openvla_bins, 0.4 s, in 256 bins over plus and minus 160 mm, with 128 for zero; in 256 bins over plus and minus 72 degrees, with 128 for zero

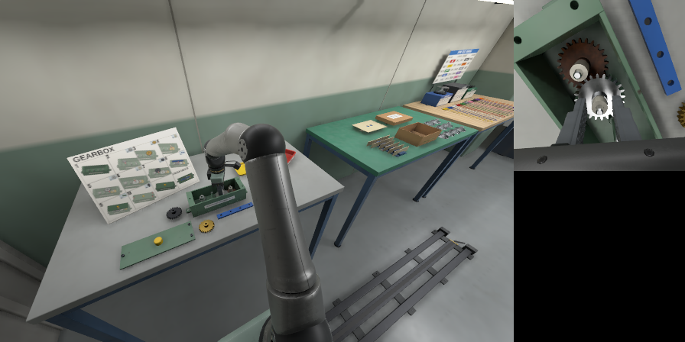R -166 89 835, 0 78 62, 7 62 -78, 28. Base. Camera 651, 0 -78 -62

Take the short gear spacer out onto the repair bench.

128 126 126 128 128 128 1 128 128 128
